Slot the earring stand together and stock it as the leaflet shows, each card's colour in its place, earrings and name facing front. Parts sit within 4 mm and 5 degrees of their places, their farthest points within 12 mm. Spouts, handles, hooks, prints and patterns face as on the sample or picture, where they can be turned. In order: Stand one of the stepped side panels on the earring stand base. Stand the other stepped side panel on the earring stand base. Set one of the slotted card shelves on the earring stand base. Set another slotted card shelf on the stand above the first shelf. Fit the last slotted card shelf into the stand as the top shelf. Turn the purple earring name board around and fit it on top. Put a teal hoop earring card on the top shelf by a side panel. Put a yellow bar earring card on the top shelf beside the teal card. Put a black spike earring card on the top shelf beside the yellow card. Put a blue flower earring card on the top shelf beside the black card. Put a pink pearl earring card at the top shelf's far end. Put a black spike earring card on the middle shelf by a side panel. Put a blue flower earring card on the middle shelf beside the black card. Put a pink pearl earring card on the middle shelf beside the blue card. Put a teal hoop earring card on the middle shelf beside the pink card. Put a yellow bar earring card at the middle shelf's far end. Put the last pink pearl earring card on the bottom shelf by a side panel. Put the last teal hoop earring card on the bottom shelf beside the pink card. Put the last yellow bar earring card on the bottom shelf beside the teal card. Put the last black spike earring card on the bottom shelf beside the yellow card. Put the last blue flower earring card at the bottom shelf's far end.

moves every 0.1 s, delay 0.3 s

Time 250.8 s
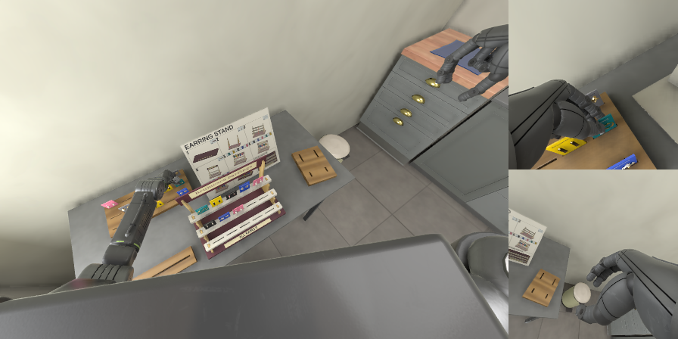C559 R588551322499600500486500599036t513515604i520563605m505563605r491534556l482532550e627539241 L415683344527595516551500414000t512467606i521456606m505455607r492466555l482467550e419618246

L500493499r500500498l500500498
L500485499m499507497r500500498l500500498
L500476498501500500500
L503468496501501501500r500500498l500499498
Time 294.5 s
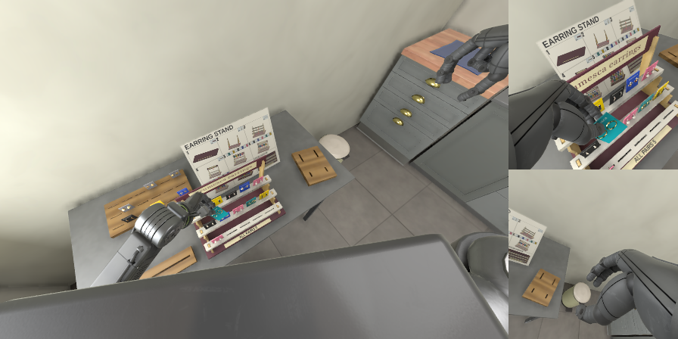C559 R588551322500600500486500599036t513515604i520563605m505563605r491534556l482532550e627539242 L468640297547588496528481406000t513468604i519456605m505458605r492465549l482465544e409614217

L514537485507489520500e560504466
L510537486506491517500
L507537488505492514500
L503532492504495509500
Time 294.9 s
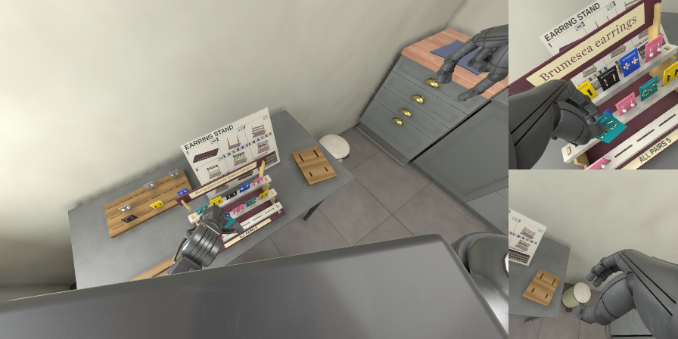C559 R588551322500600500486500599036t513515604i520563605m505563605r491534556l482532550e627539242 L476654292523597508544497410000t512468604i520456605m506458605r492464548l482465544e428620209

L501525495502497506500
L500516498
hold
hold
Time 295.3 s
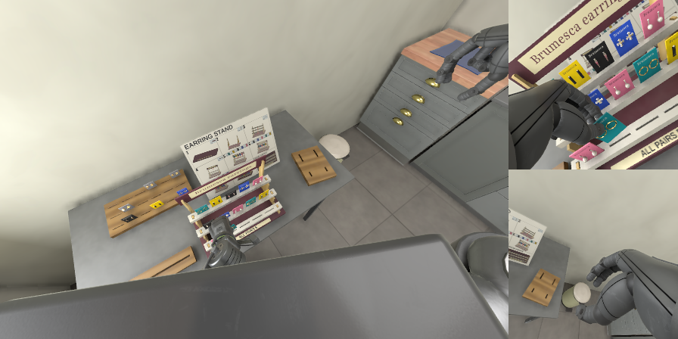C559 R588551322499600500486500599036t513515604i520563605m505563605r491534556l482532550e627539242 L478665289507599515551509415000t512468604i520456605m506458604r492464548l482465544e439620202

L499500499
hold
hold
hold
hold
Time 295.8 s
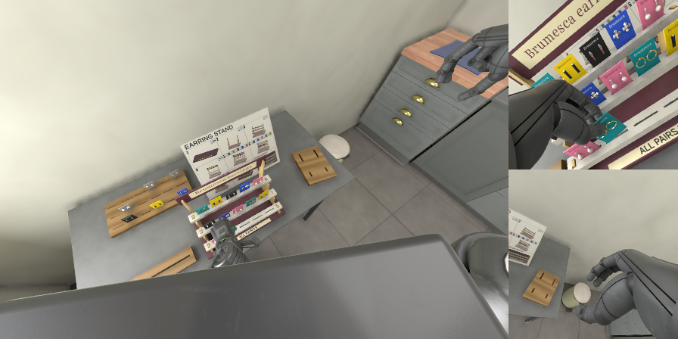C559 R588551322499600500486500599036t513515604i520563605m505563605r491534556l482532550e627539242 L478668289505599515552510415000t512468604i520456605m506458604r492464548l482465544e441620202

L498500500
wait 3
L499500500501501500500
L500501499503506501500
L500503498506510501500
L499505498505510501500
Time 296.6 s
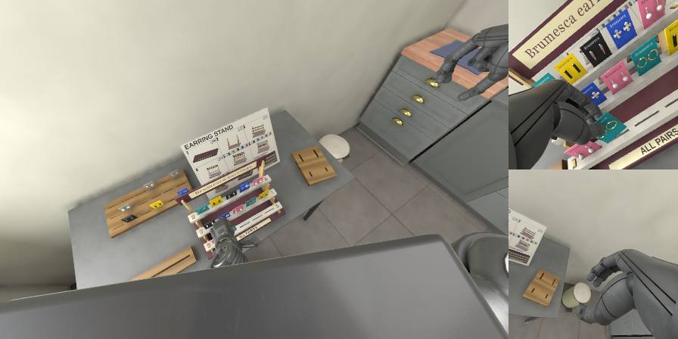C559 R588551322499600500486500599036t513515604i520563605m505563605r491534556l482532550e627539242 L478668289505599515552510415000t512468604i520456605m506458604r492464548l482465544e440620202

L497506499
L497506500501503501500
L500505502498501504500
L503505503496500508500
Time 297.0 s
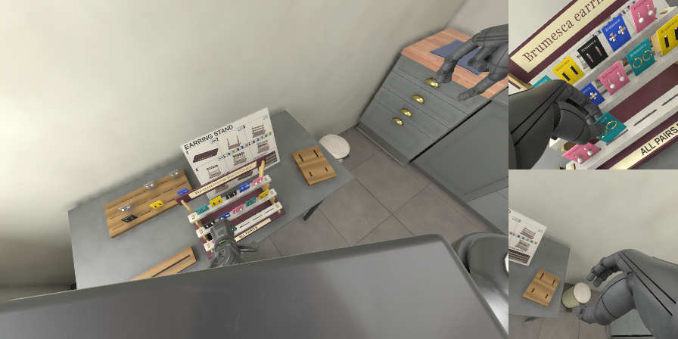C559 R588551322499600500486500599036t513515604i520563605m505563605r491534556l482532550e627539242 L478669289506598519545514412000t512468604i520456605m506458604r492464548l482465544e437619202

L504505503495498509500
L502505503494494506500
L501504502495491502500
L499504502495489500500
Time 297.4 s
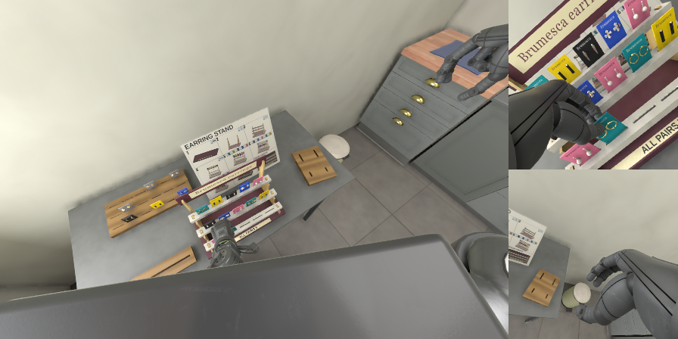C559 R588551322499600500486500599036t513515604i520563605m505563605r491534556l482532550e627539242 L478671289502598518542515410000t512468604i520456605m506458604r492464548l482465544e437620203

L499503501496490500500
L499502501497493500500t501494499
hold
hold
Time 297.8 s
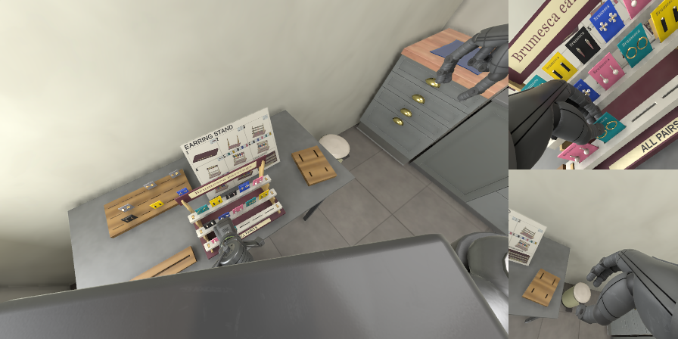C559 R588551322499600500486500599036t513515604i520563605m505563605r491534556l482532550e627539242 L478673290496599512548512413000t512468604i520456605m506458604r492464548l482465544e444621205

hold
Lt500495498i500501499m499504498
Lt500498499i500501500m500502499
Lt500501500i500499500m500499500
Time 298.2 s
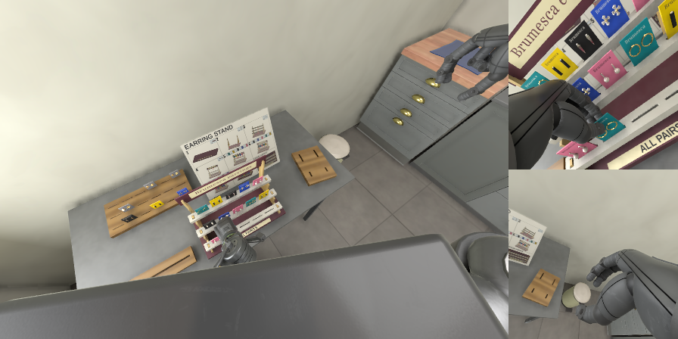C559 R588551322499600500486500599036t513515604i520563605m505563605r491534556l482532550e627539242 L478673290496600509554510416000t513467604i520456605m506457605r492464548l482465544e447622206

Lt500501500i500499500
Lt500502500i500498500m500498500
Lt500503500i500497500m500498500
Lt500505500i500494500m500494500r500500501l500500501
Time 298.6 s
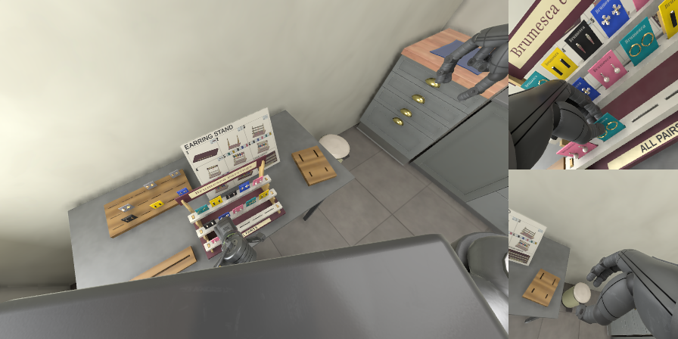C559 R588551322499600500486500599036t513515604i520563605m505563605r491534556l482532550e627539242 L478673290495600509554510416000t513468604i520456605m506456605r492464548l482465544e447622206

Lt500507500i500492500m500491500l500500502
Lt500505500i500493500m500492500r500503503l500502504
Lr500502504l500501503
Lr500501502l500500502
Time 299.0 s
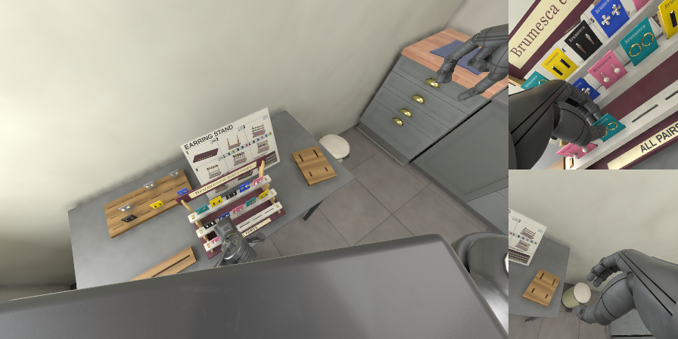C559 R588551322499600500486500599036t513515604i520563605m505563605r491534556l482532550e627539242 L478673290495600509554510416004t513471604i520453605m506454605r492464548l482465544e447622206

L499500499501499500500r500500502l500500501
L500500499502498501500r500500502l500500501
L500500499504497503500r500500503l501501502
L501500498506495505500l501501502
